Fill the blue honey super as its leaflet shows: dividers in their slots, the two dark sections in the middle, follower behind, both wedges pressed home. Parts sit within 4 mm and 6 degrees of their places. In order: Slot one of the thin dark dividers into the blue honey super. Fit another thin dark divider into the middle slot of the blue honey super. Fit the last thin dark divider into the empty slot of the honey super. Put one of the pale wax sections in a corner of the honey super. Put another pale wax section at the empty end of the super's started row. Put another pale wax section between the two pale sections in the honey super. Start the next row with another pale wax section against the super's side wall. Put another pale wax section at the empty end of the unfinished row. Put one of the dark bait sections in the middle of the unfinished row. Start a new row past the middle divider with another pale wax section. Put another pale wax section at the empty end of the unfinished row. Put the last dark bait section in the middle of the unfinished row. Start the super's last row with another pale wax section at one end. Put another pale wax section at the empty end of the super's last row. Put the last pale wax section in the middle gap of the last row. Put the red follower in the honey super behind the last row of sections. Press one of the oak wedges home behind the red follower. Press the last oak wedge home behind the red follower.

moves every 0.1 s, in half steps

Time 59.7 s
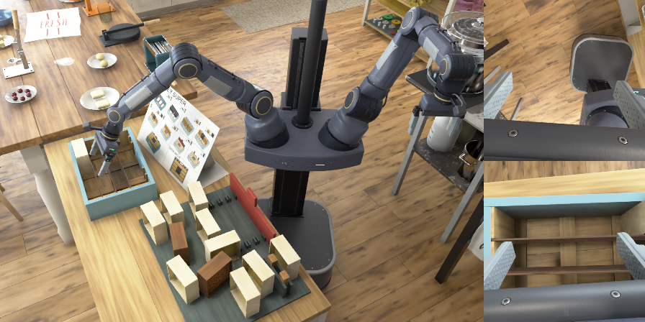C544 R374796544454586478454498589110e459696564 L646722508500600500400500504110e646673585

R579500408504496497500e549480444
R577498409502496498500e551484446
R575498411502496498500
R577500411502496498500
R577500411504496499500
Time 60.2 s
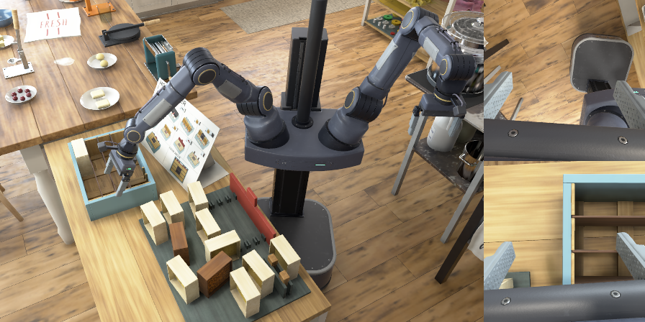C544 R393796520457588479451497587110e472692550 L646723508500600500400500504110e646673585

R577500411504496499500
R579500408502494498500
R578500413502496498500
R576500413502496498500
R577498409502496498500
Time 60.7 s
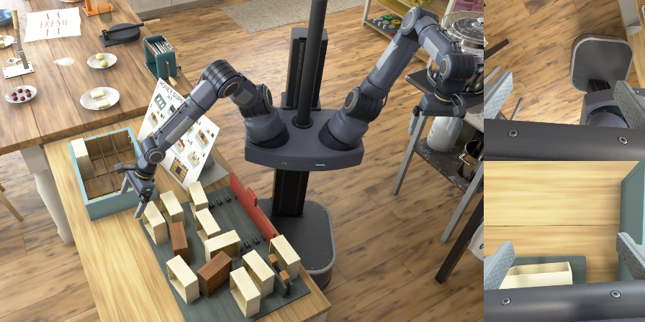C544 R412796496459589479447496585110e489693536 L646723508500600500400500504110e646673586

R577500409502496498500
R577500409504496499500
R577500411504496499500
R579498408502496498500
R577498409502496498500e564538462
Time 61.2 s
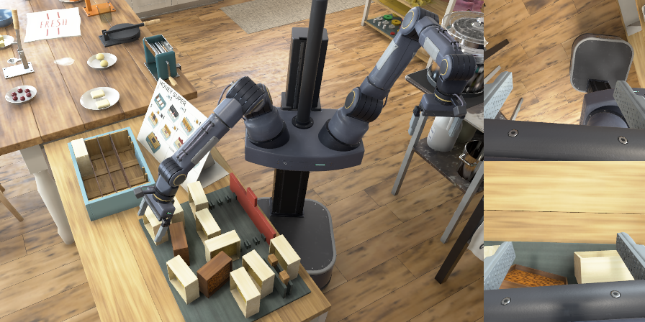C544 R431796473461590480444494583110e506700524 L646723508500600500400500504110e646673586

R575500411502494498500e560542463
R577500411e555544466
R575500411502496500500
R577500411502496500500
R570500418502496498500
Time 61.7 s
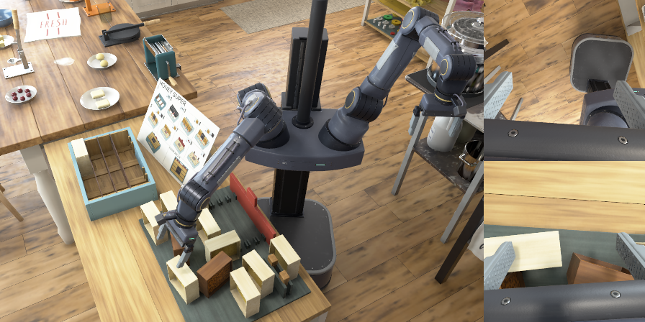C544 R451796449462591480441493581110e519711515 L646723508500600500400500504110e646673586

R564502425502496498500
R542512450
R523520471
R508514490
hold
